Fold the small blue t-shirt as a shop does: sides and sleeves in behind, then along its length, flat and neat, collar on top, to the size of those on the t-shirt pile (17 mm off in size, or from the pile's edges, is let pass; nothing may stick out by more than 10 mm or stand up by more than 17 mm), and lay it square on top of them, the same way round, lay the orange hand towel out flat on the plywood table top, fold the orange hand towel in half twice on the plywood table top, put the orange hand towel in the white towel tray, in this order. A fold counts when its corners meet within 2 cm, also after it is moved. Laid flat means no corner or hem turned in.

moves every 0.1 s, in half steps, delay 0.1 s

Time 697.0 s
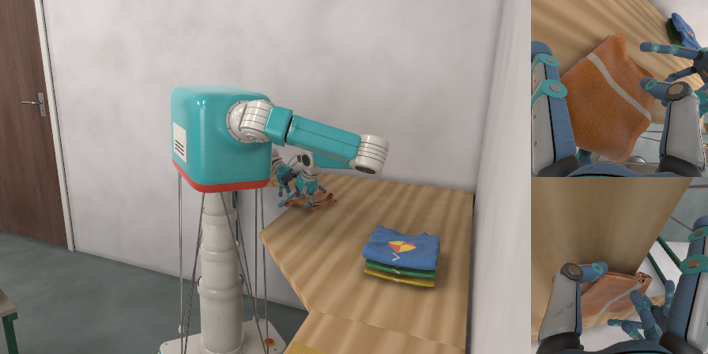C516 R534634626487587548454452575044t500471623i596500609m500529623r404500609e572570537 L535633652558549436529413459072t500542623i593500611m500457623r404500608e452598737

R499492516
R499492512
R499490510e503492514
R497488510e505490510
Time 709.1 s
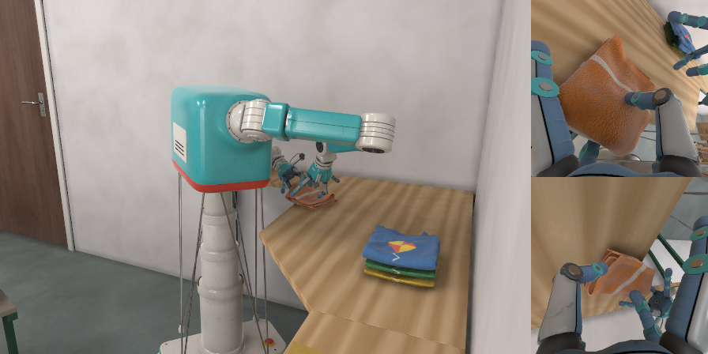C516 R544620615486586548454451574043t500472623i596500608m500528623r404500609e572553523 L536631653556550434532413462028t500522621i595500610m500481621r407500611e454595739

hold
hold
hold
R500498504498492496500 Lm500499500
R502500508496482492500
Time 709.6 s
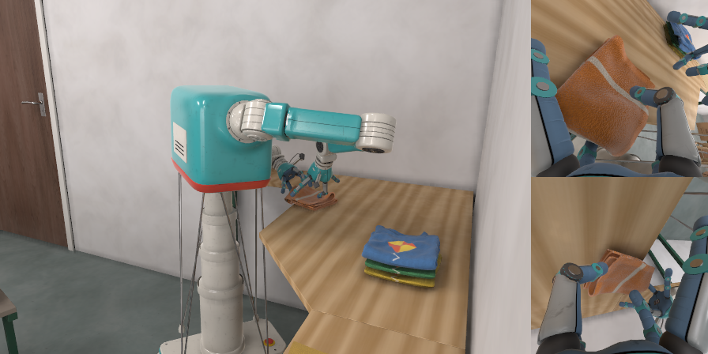C516 R544620616486587548453451574043t500472623i596500608m500528623r404500609e572553524 L536631653556550434532413462039t500526624i596500608m500474623r407500611e454595739

R503500512495474490500
R503502516495468488500
R503502516495466488500
R503502516495466488500t500499500m500501500
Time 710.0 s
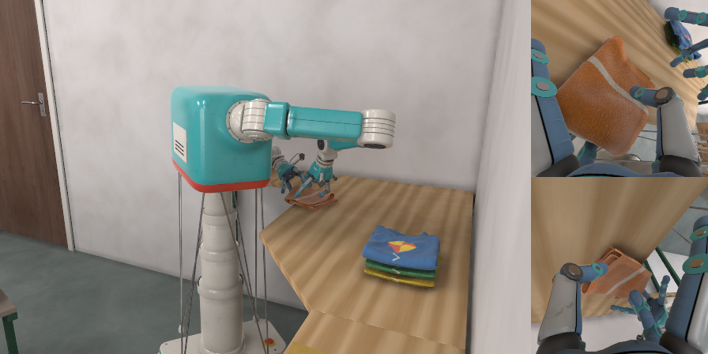C516 R545621618484589542435459564043t500472623i596500608m500528623r404500609e574551531 L536631653556550434532413462040t500526624i596500608m500473623r407500611e454595739

R503504516495468488500
R503506514495470488500
R503506512495472488500
R503504512495474490500
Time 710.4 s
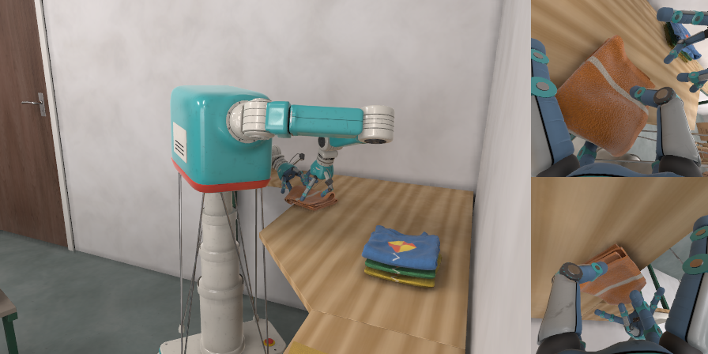C516 R546623621483592535420466550044t500471623i596500608m500529623r404500609e575550537 L536631654556550434532413462040t500526624i596500608m500473623r407500611e454595739

R503506512495476490500
R501508512497476490500
R501508510496478492500e503492526
R502508508496480492500
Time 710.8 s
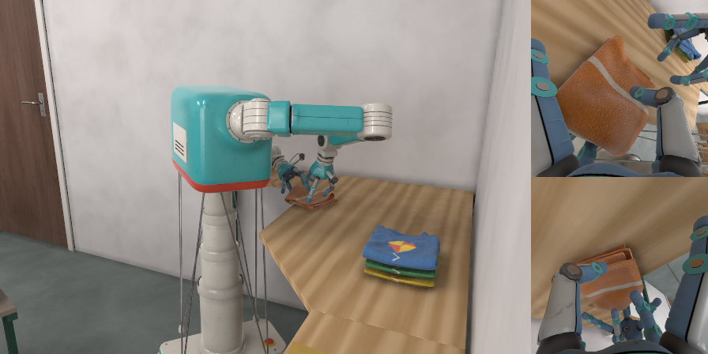C516 R547625624485594529410475535045t500471623i596500608m500529623r404500609e575549544 L536631654556550434532413462040t500526624i596500608m500473623r407500611e454595739

R500508508496482494500
R502508508496486494500
R502510506498488494500
R500510504498490496500
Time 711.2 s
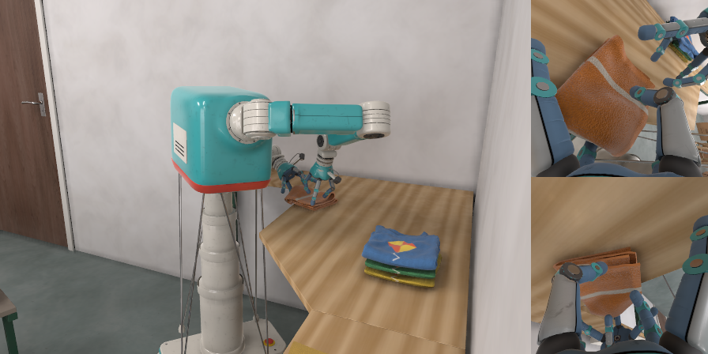C516 R547627626486596524405480523045t500471623i596500608m500529623r404500609e576548549 L536631653556550434532413462040t500526624i596500608m500473623r407500611e454596739

R500510504498492498500
R498510502498492498500m500501500
R498512500
R500512500500498498500
